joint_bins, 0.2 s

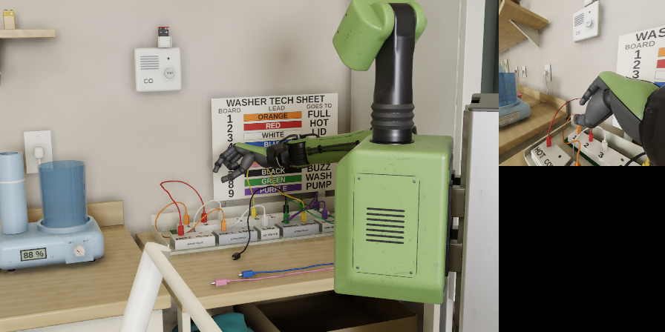R joints -11 90 73 18 125, 568 -582 189, 68 36 -63, 72 -44 53, 12, tips 15 28 124, 15 66 125, 6 44 74, -10 40 66. Torso joints 611. Base. Camera -81 1051 542, 32 -93 -19, -95 -33 -1

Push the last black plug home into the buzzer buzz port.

128 129 128 129 129 33 128 128 128 128 128 128 128 128 128 128 128 128 112 128 128 128
